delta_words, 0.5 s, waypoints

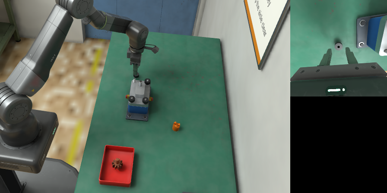R 25 1121 1166, 0 100 0, -13 0 -99, 42. Base. Camera 1175, 5 75 66, 100 -6 0

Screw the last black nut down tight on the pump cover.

R right 3 down 29 near 1 cw 1 B500500500
